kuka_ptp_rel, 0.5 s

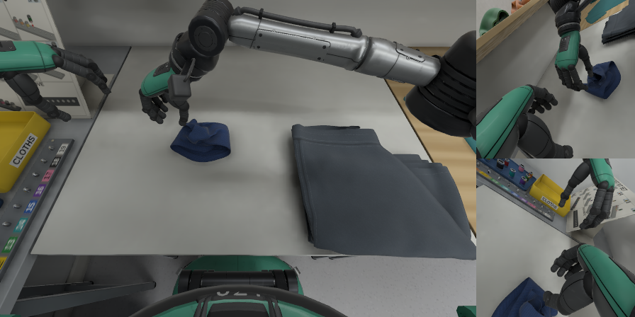R joints 93 17 -84 96 84 -54 -2, 454 148 884, 0 5 -100, 18 98 5, 34, tips 15 23 124, 21 72 125, 4 72 125, -13 72 122, -28 74 109. L joints 89 100 -74 122 120 -48 -36, 446 298 944, 13 -16 -98, -65 73 -21, 73, tips 15 -3 124, 21 -91 125, 4 -91 125, -13 -92 122, -27 -93 108. Torso joints 181. Base. Head 0 48. Camera 163 0 1208, 50 0 -86, 0 -100 0

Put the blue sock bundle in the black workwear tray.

R: PTP_REL {A1 0.76, A2 1.31, A3 -3.80, A4 3.11, A5 -5.03, A6 -0.11, A7 8.85}
R: GRIP(53.9)
R: SET_thumb({thumb_x -0.1, thumb_y -8.6, thumb_z 0.0})
R: SET_index({index_x 0.0, index_y 8.1, index_z 0.0})
R: SET_middle({middle_x 0.0, middle_y 8.1, middle_z 0.0})
R: SET_ring({ring_x 0.0, ring_y 8.2, ring_z 0.0})
R: SET_little({little_x 0.0, little_y 8.2, little_z 0.0})
L: PTP_REL {A1 -0.05, A2 -0.05, A3 -0.07, A4 -0.08, A5 0.02, A6 0.04, A7 -0.08}
L: GRIP(73.5)
